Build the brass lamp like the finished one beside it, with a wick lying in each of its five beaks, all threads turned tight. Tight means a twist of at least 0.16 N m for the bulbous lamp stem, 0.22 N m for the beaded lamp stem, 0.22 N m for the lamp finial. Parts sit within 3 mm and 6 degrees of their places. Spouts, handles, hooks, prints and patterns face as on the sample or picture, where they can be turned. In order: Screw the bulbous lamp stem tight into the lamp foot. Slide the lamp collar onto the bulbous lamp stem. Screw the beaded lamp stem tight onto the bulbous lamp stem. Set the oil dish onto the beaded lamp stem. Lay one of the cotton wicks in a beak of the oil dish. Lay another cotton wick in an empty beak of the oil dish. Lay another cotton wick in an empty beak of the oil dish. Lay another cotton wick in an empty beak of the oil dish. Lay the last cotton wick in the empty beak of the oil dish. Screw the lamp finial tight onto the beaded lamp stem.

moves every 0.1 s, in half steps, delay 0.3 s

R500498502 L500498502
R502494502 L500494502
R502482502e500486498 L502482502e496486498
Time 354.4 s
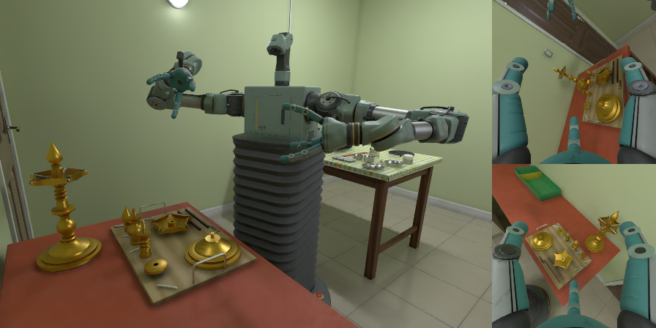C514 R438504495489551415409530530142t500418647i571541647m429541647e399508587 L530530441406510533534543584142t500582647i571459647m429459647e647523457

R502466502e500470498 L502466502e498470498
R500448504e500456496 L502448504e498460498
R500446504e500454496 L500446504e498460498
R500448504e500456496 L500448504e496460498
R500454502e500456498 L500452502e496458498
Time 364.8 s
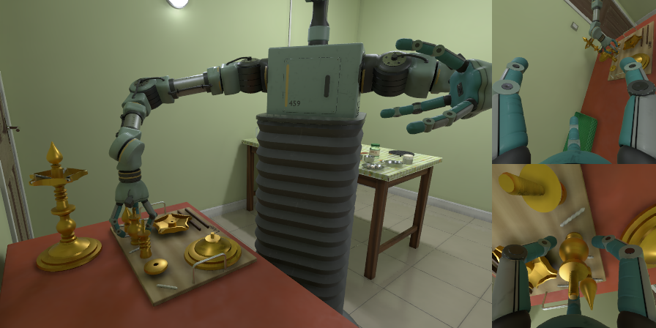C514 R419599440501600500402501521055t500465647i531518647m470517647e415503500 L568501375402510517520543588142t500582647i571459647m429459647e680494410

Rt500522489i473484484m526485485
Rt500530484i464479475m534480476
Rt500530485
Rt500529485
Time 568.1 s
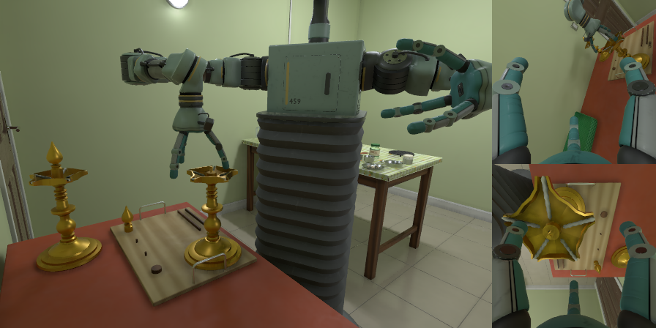C514 R467547427500600500401500489142t500417647i571541647m429541646e417484478 L568501375402510517520543588142t500582647i571459647m429459647e680493410

R500502502
hold
hold
hold
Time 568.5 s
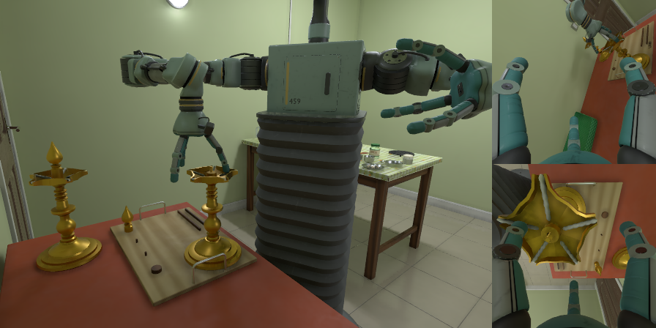C514 R467549427500600500401500489142t500417647i571541647m429541646e417485477 L568501375402510517520543588142t500582647i571459647m429459647e680493410

R498500502
hold
R496500502
Rt500501500
hold
R498498502
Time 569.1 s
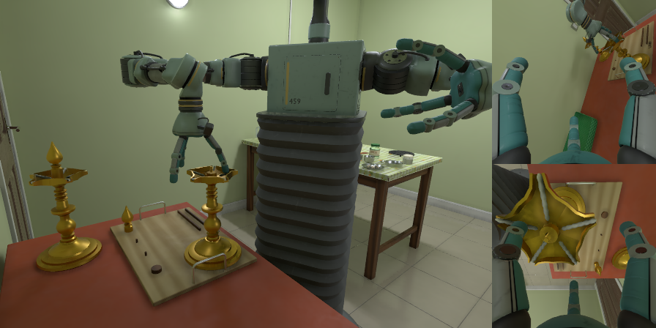C514 R467549427500600500401500489142t500417646i571541647m429541646e417486478 L568501375402510517520543588142t500582647i571459647m429459647e680493410

hold
hold
hold
R500492502
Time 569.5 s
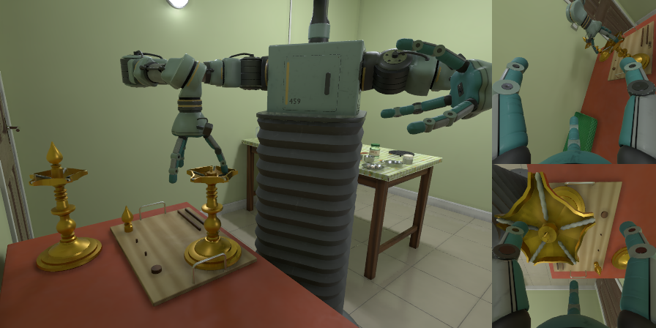C514 R466549427501600500401500489142t500418647i571541647m429541646e417486478 L568501375402510517520543588142t500582647i571459647m429459647e680493410

R500486502
R500472502
R502458504
R502446504
R500446504
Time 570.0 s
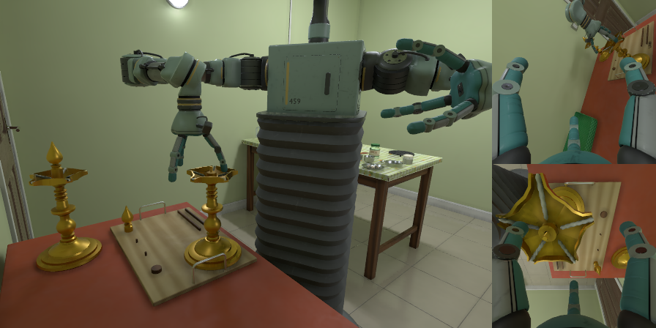C514 R466547427500600500401500489142t500418647i571541647m429541646e417484478 L568501375402510517520543588142t500582647i571459647m429459647e680493410

R500462502
hold
hold
R500498502
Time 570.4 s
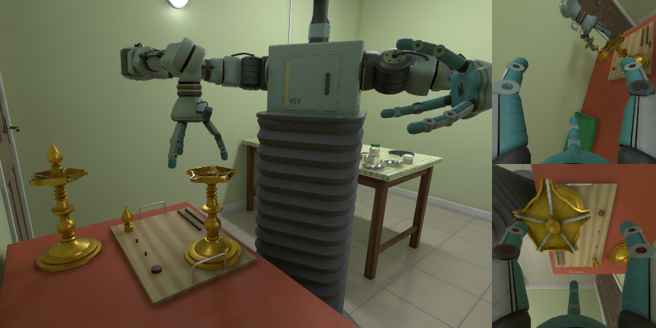C514 R466539427500600499401500489142t500418647i571541647m429541646e417479478 L568501375402510517520543588142t500582647i571459647m429459647e680493410

hold
R495498506t500505500i496498500m504498500
R481504514t500512500i489494500m511494500
R461512528t500512500m511494500
R441520551t500510500i490495500m510494500
R427522567t500506500i490494500m510494500
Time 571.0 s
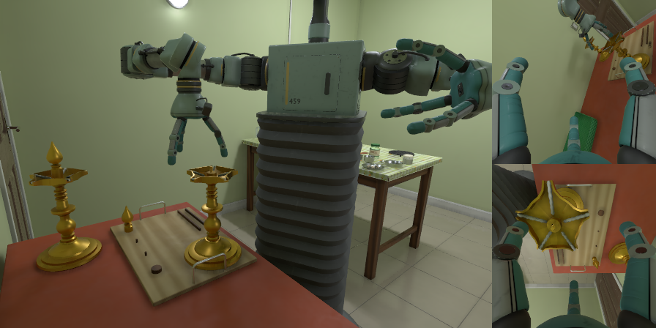C514 R466538427500600500401500489142t500421647i568539647m432539647e417479479 L568501375402510517520543588142t500582647i571459647m429459647e680493410

R416526578t500505500i490494500m510494500
R412530578500500502500t500505500i490494500m510494500
R407538570t500506500i490494500m510494500
R406544559t500507500i490494500m510494500
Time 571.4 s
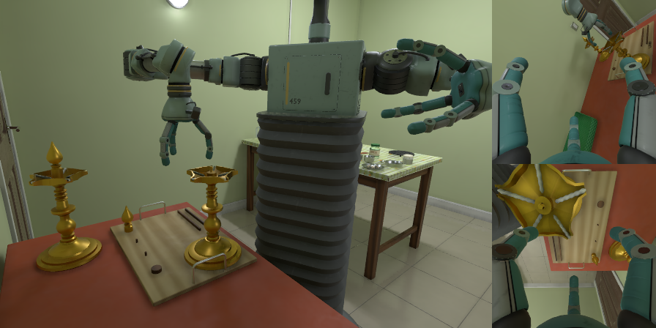C514 R455542436501600500401501489112t500434647i555532647m446532647e414482497 L568501375402510517520543588142t500582647i571459647m429459647e680493410

R403552549t500508500i490494500m510494500
R404558543t500509500i490494500m510494500
R404562535t500509500i490494500m510494500
R407566529t500509500i495497500m504498500
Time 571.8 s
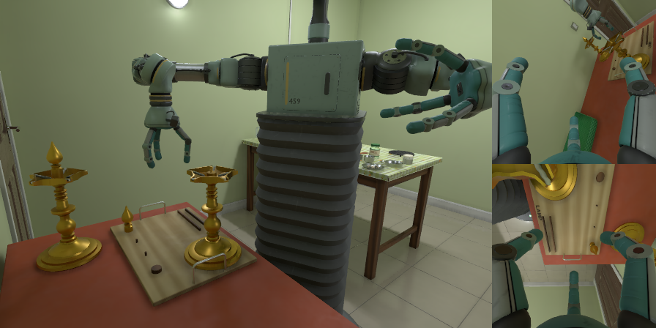C514 R436551449500600499401500489086t500443647i541524647m459524647e414485516 L568501375402510517520543588142t500582647i571459647m429459647e680493410

R411572526t500511500i495497500m505497500
R416578522t500512500
R424584519t500501499i497498499
R436586514500500502500t500504499i492495498m508495498
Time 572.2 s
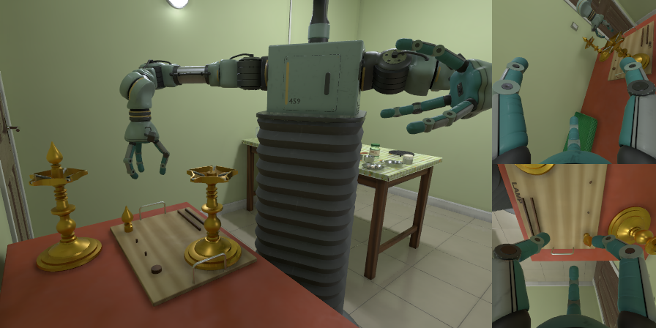C514 R421562454500600500401500489067t500453647i534519647m466519647e415488524 L568501375402510517520543588142t500582647i571459647m429459647e680493410

R459576508t500502500i499499500m501499500
R481560506t500507499i495497499m505497498
R496534504t500502501i503502501m497502501
R502514502t500502500
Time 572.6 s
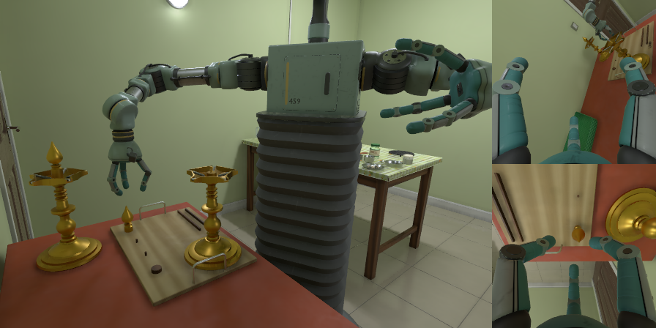C514 R406579457500600500401500489052t500461646i527516646m473515646e415491522 L567501375402511517520543588142t500582647i571459647m429459647e680493410

hold
Rt500501500
hold
hold
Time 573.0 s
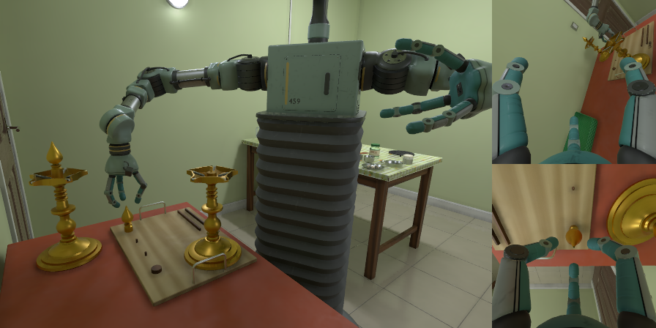C514 R406584458500600500401500489053t500464646i530517647m470517647e415493520 L568501375402510517520543588142t500582647i571459647m429459647e680493410

hold
hold
R502496500
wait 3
R502518502
R502540502
R502560502502500500500
R502560500
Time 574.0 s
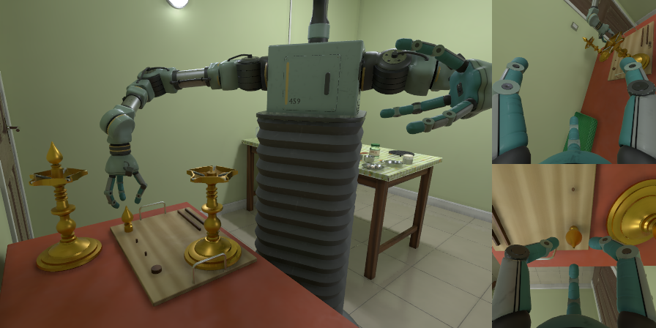C514 R406584457500600500401500489054t500465647i530517647m470517647e415493520 L568501375402510517520543588142t500582647i571459647m429459647e680493410

R502550500
R502536502
R502518502
hold
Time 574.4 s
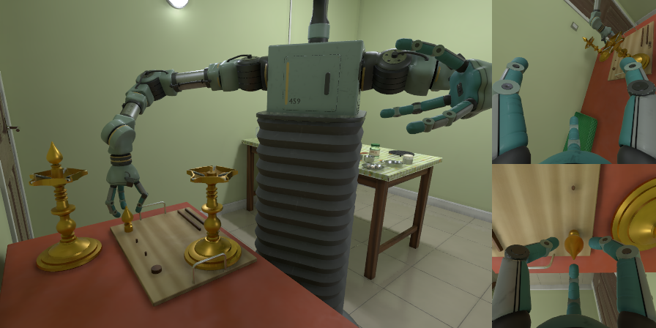C514 R406595457500600501401500489054t500465647i530517647m470517647e415497515 L567501375402511517520543588142t500582647i571459647m429459647e680493410

hold
hold
Rt500504500i496498500m504498500
Rt500512500i489494500m511494500
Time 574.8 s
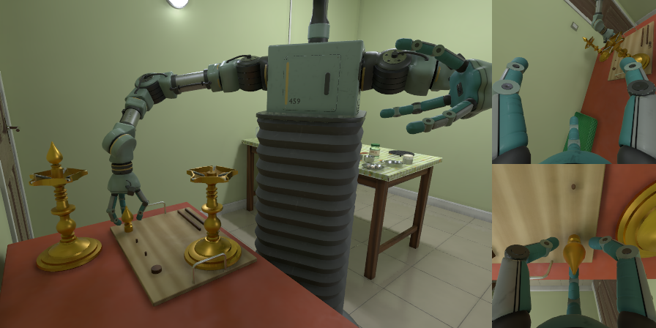C514 R406598457500600501401500489054t500465647i530517647m470517647e415498514 L568501375402510517520543588142t500582647i571459647m429459647e680493410

Rt500512500m511494500
Rt500503499i498499499m502499499
Rt500509497i488493495m512493495
Rt500518492i477487487m523487487
Rt500527486i466481477m534481477
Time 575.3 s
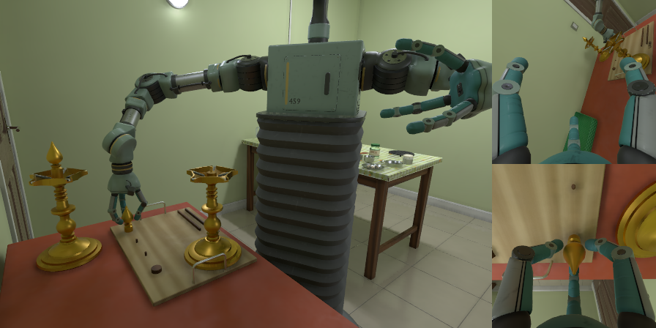C514 R406598457500600501401500489035t500475647i522513647m478513647e415498514 L568501375402511517520543588142t500582647i571459647m429459647e680493410

Rt500529484i465480474m535480474
Ri465480474
hold
Rt500527485i465481475m533479475
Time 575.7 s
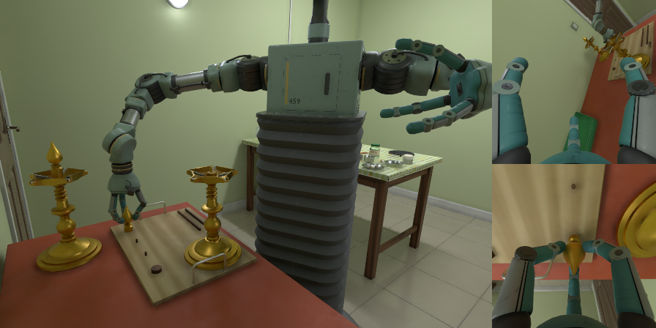C514 R406598457500600501401500489029t500478645i520511645m481512645e415498514 L567501375402511517520543588142t500582647i571459647m429459647e680493410

Rt500526485m532480476
Ri466482476
hold
R502494502t500527485i465481475m533479475
R502478502t500527484i464481474m533479474
R502458500500498500500
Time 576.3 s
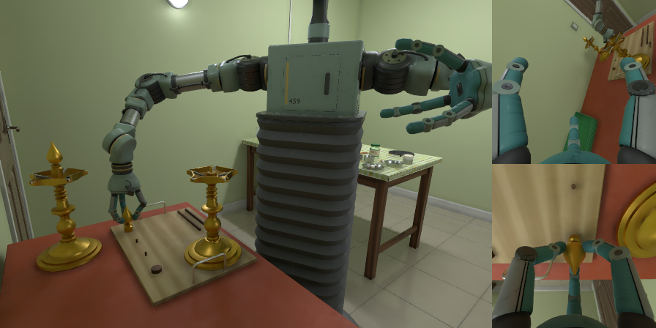C514 R406598457500600501401500489029t500478645i520511645m481512645e415498514 L567501375402511517520543588142t500582647i571459647m429459647e680493410

R510428497500490500500
R523406492500482500500
R540390486500472500500
R552388479500464500500
R561394476500458498500
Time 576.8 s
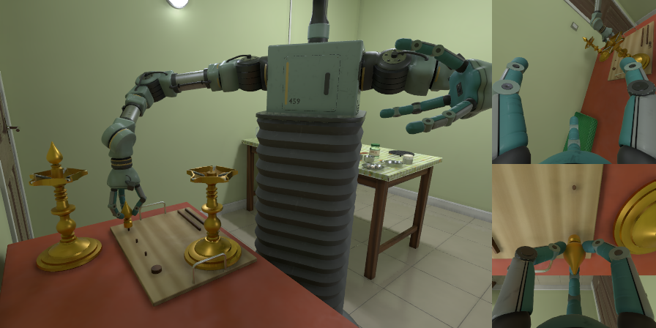C514 R407588457500600501401500484029t500478645i520511645m481512645e415494518 L567501375402511517520543588142t500582647i571459647m429459647e680493410

R563402474500456498500
R563412474500456500500
R565420474500456500500e494476473
R565426474500456500500
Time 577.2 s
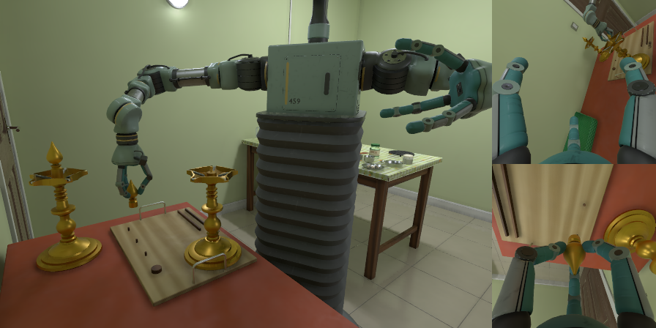C514 R416571453500600500407500464029t500478645i520511645m481512645e415490520 L568501375402511517520543588142t500582647i571459647m429459647e680493410

R565428476500456498500
R565432474500456498500
R567434474500456500500
R569438472500456500500
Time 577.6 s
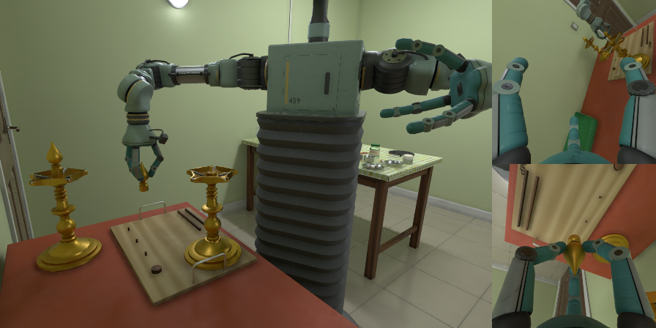C514 R429555447500600500423500436029t500478645i520511645m481512645e414486516 L567501375402511517520543588142t500582647i571459647m429459647e680492410

R571438473500456500500
R573440471500456498500e502468434
R575442471500456500500e505462430
R581444470500456500500
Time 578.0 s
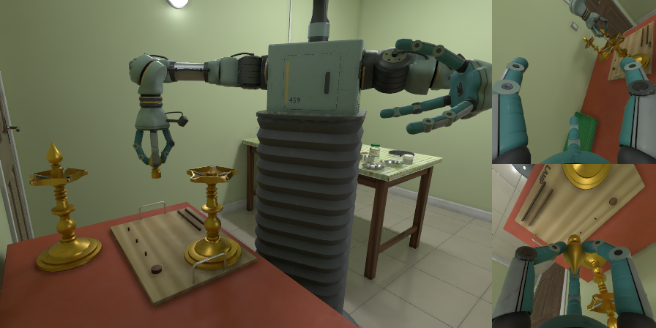C514 R439546443500600500441500419029t500478645i520511645m481512645e413482507 L568501375402510517520543588142t500582647i571459647m429459647e680492410

R588444466500456500500
R596446461500458498500
R602452459500458498500m533478474
R604466460500464500500
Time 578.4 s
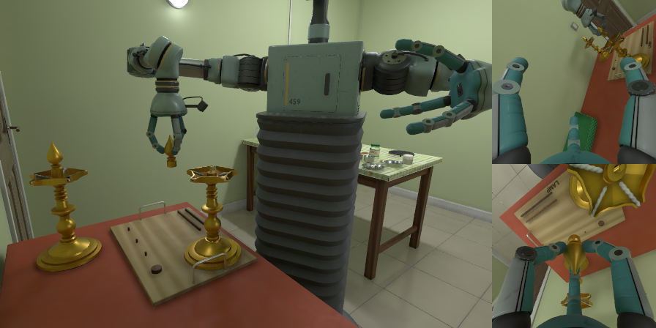C514 R453535437499600500466500406029t500478645i520511645m481512645e415475493 L568501375402510517520543588142t500582647i571459647m429459647e680493410

R596482463500470500500
R567506474500480500500
R535522487498488498500
R510522499
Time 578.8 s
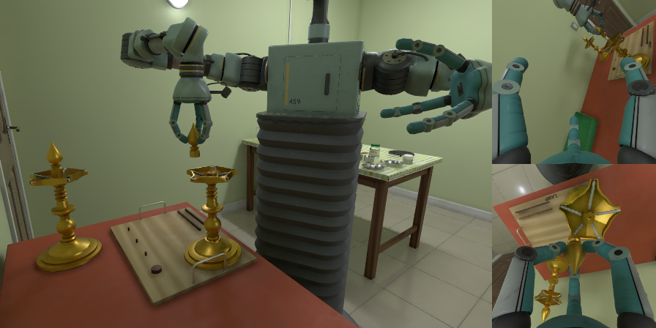C514 R474528428499600501493501400029t500478645i520511645m481512645e421469473 L568501375402510517520543588142t500582647i571459647m429459647e680493410

hold
R498498504
hold
Ri464482474
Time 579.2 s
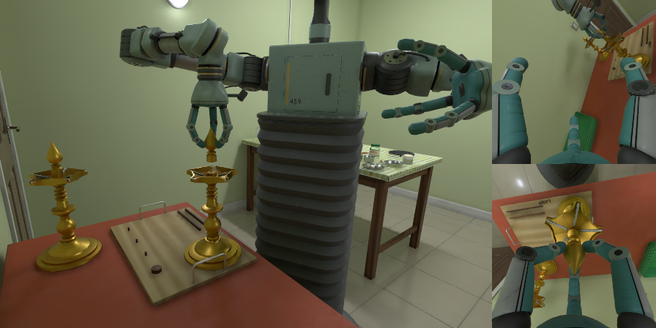C514 R479532426500600500498500400029t500478645i520511645m481512645e422471468 L568501375402510517520543588142t500582647i571459647m429459647e680493410

hold
R500502504
R500506504
R499510506
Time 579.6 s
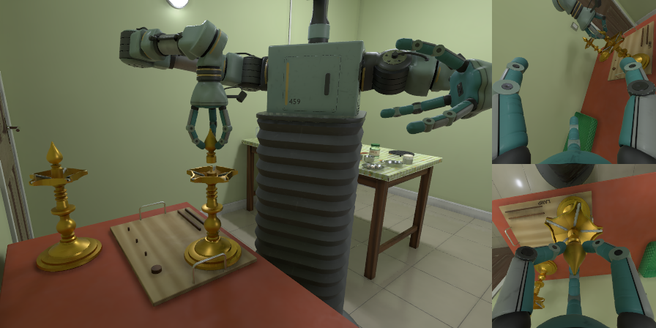C514 R479532426500600500498500400029t500478645i520512645m481512645e422471468 L568501375402510517520543588142t500582647i571459647m429459647e680493410

R500510504
R500510504
R500508502
R500508502
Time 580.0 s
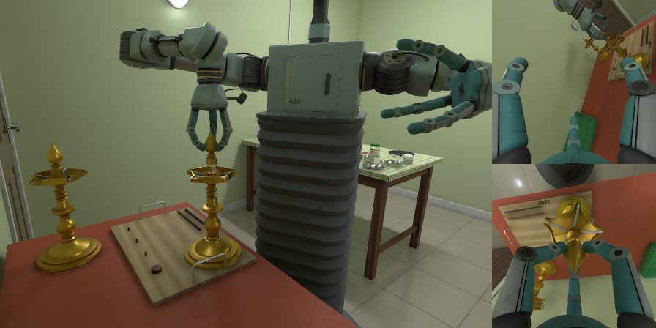C514 R479533426500600500498500400029t500478645i520512645m481512645e422472468 L568501375402510517520543588142t500582647i571459647m429459647e680493410

R500510504
R500512504
R500514502500500500500
R500510502
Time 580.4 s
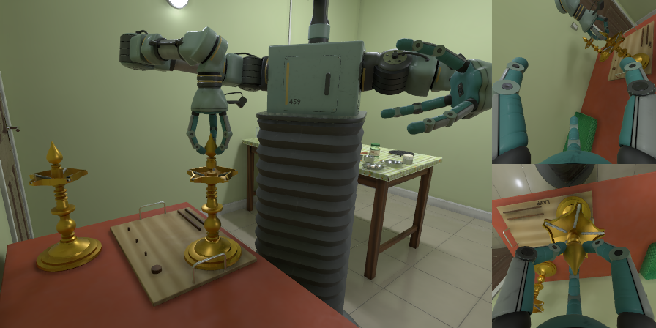C514 R479536426500600500498500400029t500479645i520512645m481512645e422473468 L568501375402510517520543588142t500582647i571459647m429459647e680493410

hold
R502496502
hold
hold
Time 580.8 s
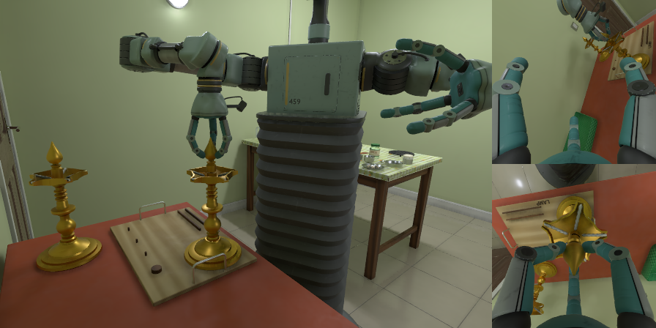C514 R478538426499600500498500400029t500478645i519511645m481511645e422475467 L568501375402510517520543588142t500582647i571459647m429459647e680493410

hold
hold
hold
R502496500500528500500
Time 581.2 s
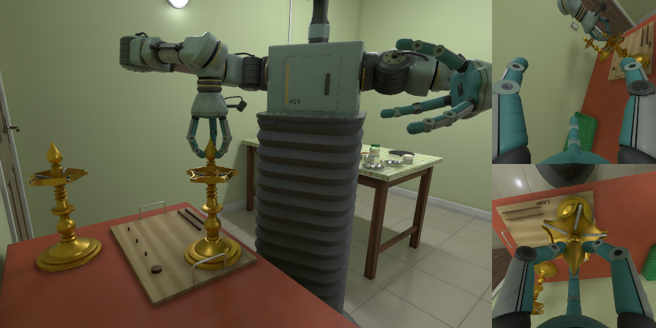C514 R478538426500600500498500400029t500478645i519511645m481511645e422475467 L568501375402510517520543588142t500582647i571459647m429459647e680493410

R502496500500558500500
R502496500500592500500
R500496500500610500500
R500496500500622500500
R502498500500624500500
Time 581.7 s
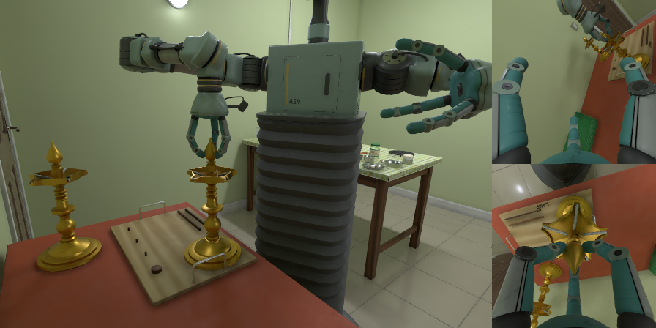C514 R478538426499600500476500403029t500478645i519511645m480511645e422476467 L568501375402510517520543588142t500582647i571459647m429459647e680493410

R500498500500626500500
R500498502500624500500
R500498502500624500500
R500498502500624500500
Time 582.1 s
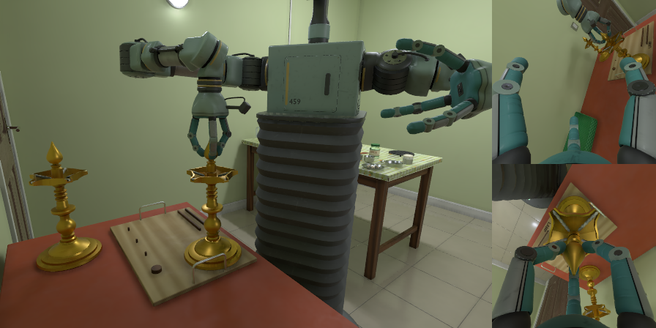C514 R478538426499600501417500445029t500478645i519512645m480511645e422481467 L568501375402510517520543588142t500582647i571459647m429459647e680493410

R500498502500624500500e502538496
R500498502498624500500
R500498502498624500500
R500498502500624500500
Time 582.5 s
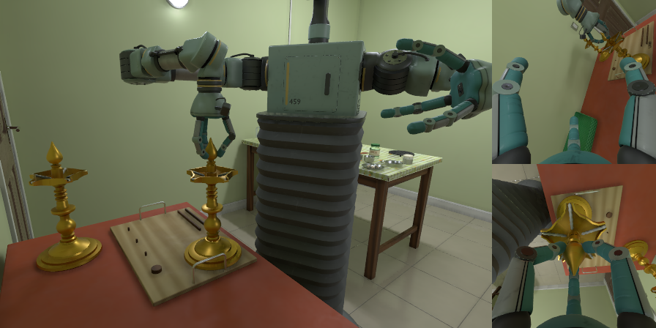C514 R478538426500600501402500520029t500478645i519512645m480511645e422486466 L568501375402510517520543588142t500582647i571459647m429459647e680493410

R500498502500624500500
R502498502500624500500
R502498502500624500500e507540495
R500498502500622500500
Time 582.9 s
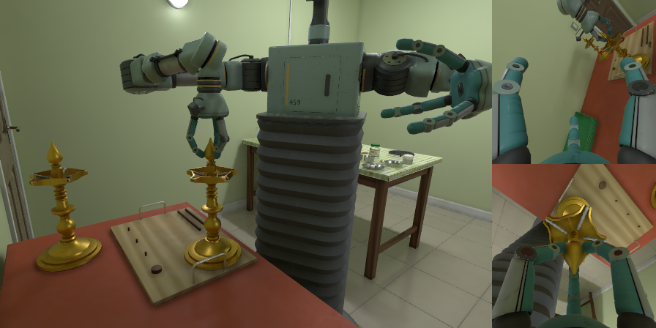C514 R478538426500600500453500588029t500478645i519512645m481511645e422492466 L568501375402510517520543588142t500582647i571459647m429459647e680494410

R500498502500622500500e507528495
R502498502500622500500e502514498
R502498502500624500500e502504496
R502498502500624500500e500498498
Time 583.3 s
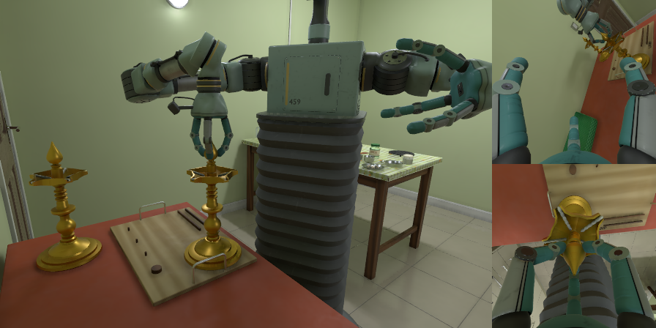C514 R478538426500600500528500596029t500478645i519512645m481511645e423498465 L568501375402510517520543588142t500582647i571459647m429459647e680493410

R502498502500624502500e500498496
R502498502500622502500e500500498
R502498502500622500500e502502498
R502498502500624500500e500504500
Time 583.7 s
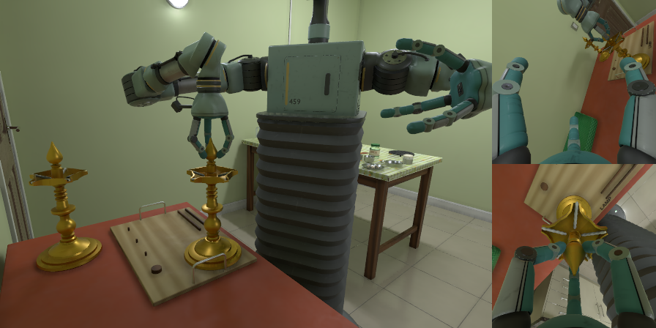C514 R478538426500600500583500556029t500478645i520511645m481511645e423499465 L568501375402510517520543588142t500582647i571459647m429459647e680493410

R502498502500624500500e500498498
R502498502500620500500
R502498502500608500500
R502498502500590500500
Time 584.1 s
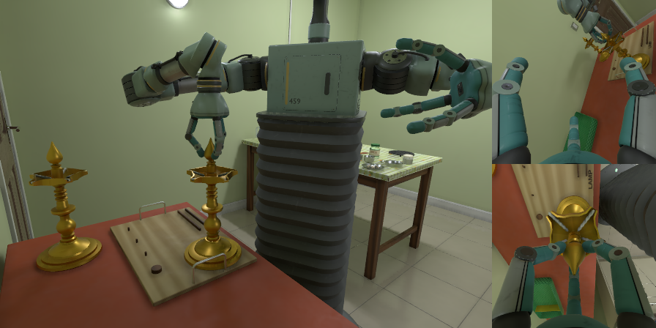C514 R478538426500600500598500482029t500478645i520511645m481511645e423499465 L568501375402510517520543588142t500582647i571459647m429459647e680493410

R502498502500556500500
hold
hold
hold
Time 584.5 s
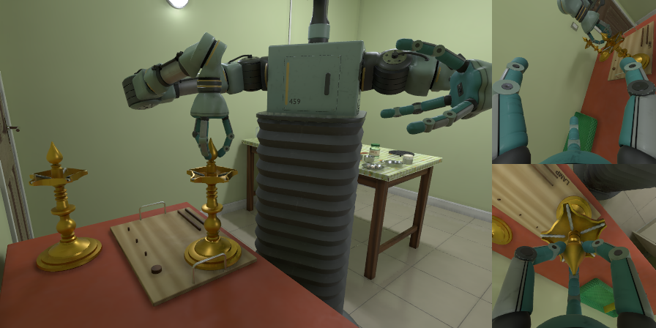C514 R478538426500600500565500424029t500478645i519511645m481511645e424502464 L568501375402510517520543588142t500582647i571459647m429459647e680493410

R502500502500494500500t500521489i471486482m527483482
R502500502500484500500t500508497i489495495m510494495
R502500502500458500500t500499500i501500500m500501500
R500500502500432500500t500498500i502501500m499501500
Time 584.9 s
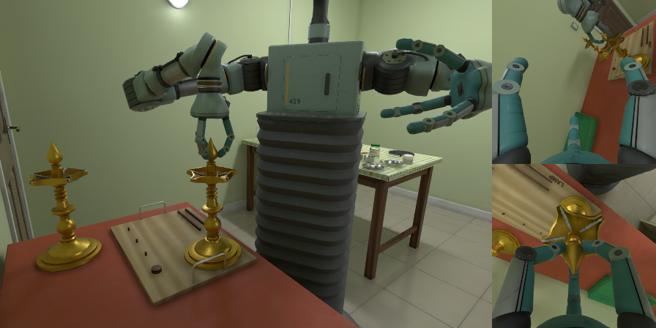C514 R478538426500600500563500422029t500478645i519511645m481511645e424502464 L568501375402510517520543588142t500582647i571459647m429459647e680493410

R500500502500402500500t500498500i503501500m498502500
R500500502500382500500t500497500i503502500m498502500
R500498502500372500500t500495500i505503500m495504500
R500496502500370500500t500495501i504503501m496503501
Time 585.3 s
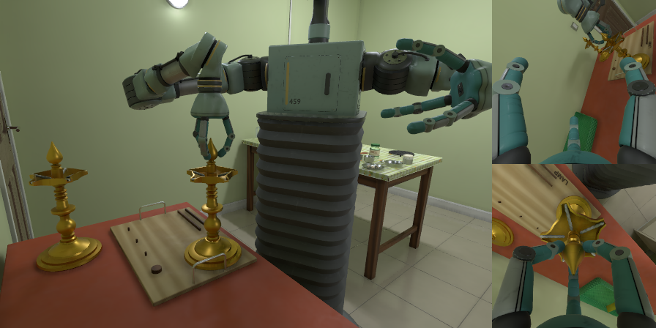C514 R479538426500600500587500450035t500474646i522513646m478512646e424499465 L568501375402510517520543588142t500582647i571459647m429459647e680493410

R500496504500370500500t500497501i503502501m497502501
R500498504500370500500
R500498504500370500500m499501500
R500498502500370500500i501500500
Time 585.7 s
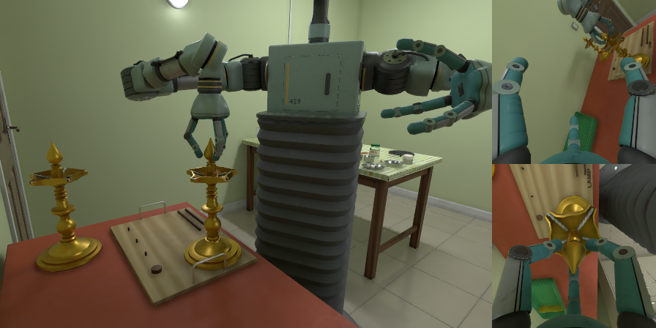C514 R479538426500600500596500529045t500469646i526515646m474515646e422492466 L568501375402510517520543588142t500582647i571459647m429459647e680493410

R498496502498370498500
R498498502498368498500
R498498504498368500500
R500498504500370500500
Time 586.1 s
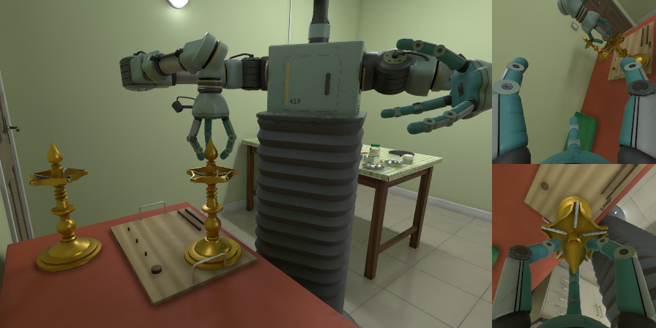C514 R479538426500600500544500590046t500469647i527516647m473516647e422486466 L568501375402510517520543588142t500582647i571459647m429459647e680493410

R500496504500370500500
R500496502500370500500
R500498502498370500500
R500498502498370500500
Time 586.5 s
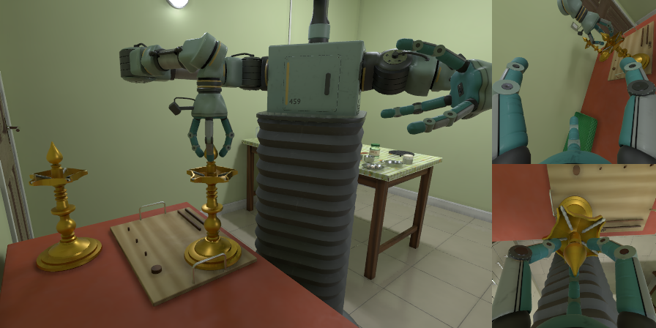C514 R479538426500600500464500593047t500469647i527516647m473516647e421480467 L568501375402510517520543588142t500582647i571459647m429459647e680493410

R500498504500370500500
R500498504500368500500
R500498502500368500500
R500496502500370500500
